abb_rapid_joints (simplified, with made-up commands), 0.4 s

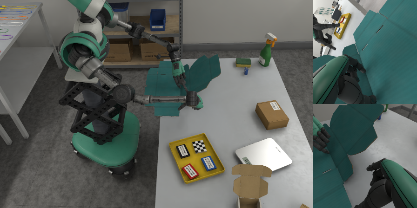R joints 60 30 -26 47 77 -88 -28, 591 -261 825, -43 32 -85, 78 61 -17, 72, tips 15 -13 123, 15 105 124, 6 43 75, -10 40 66, -21 39 60. L joints 54 25 -58 83 68 -58 -55, 546 -2 772, 27 0 -96, 1 100 0, 39, tips 15 -9 125, 16 -84 126, 6 -44 73, -10 -40 65, -21 -39 59. Torso joints 225. Base. Camera 534 -1371 1917, -8 71 -70, 100 5 -6
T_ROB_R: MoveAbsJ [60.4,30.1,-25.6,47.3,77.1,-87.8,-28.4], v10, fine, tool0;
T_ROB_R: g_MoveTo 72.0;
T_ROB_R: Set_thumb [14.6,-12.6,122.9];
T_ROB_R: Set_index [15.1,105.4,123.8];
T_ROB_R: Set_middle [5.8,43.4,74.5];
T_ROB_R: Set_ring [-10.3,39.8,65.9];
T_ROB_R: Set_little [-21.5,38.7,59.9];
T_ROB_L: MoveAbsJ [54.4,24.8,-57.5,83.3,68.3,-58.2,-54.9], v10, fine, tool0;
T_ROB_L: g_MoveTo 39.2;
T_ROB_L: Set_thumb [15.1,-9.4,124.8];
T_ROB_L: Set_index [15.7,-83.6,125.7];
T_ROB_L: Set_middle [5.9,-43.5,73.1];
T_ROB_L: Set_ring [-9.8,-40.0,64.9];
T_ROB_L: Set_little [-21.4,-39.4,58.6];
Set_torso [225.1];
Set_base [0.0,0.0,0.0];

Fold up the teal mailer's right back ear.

T_ROB_R: MoveAbsJ [60.6,30.0,-25.7,46.9,77.1,-87.8,-28.6], v10, fine, tool0;
T_ROB_R: Set_thumb [14.6,-12.7,122.9];
T_ROB_R: Set_index [15.2,106.1,123.7];
T_ROB_R: Set_ring [-10.4,39.9,65.9];
T_ROB_R: Set_little [-21.1,38.8,59.9];
T_ROB_L: MoveAbsJ [50.3,33.0,-55.8,95.5,67.5,-59.4,-47.4], v150, fine, tool0;
T_ROB_L: g_MoveTo 26.4;
T_ROB_L: Set_thumb [15.2,-13.5,124.9];
T_ROB_L: Set_index [14.8,-79.8,125.5];
T_ROB_L: Set_middle [5.9,-43.5,73.5];
T_ROB_L: Set_ring [-9.8,-40.0,65.0];
T_ROB_L: Set_little [-21.1,-39.4,59.1];
Set_base [0.1,0.0,0.0];
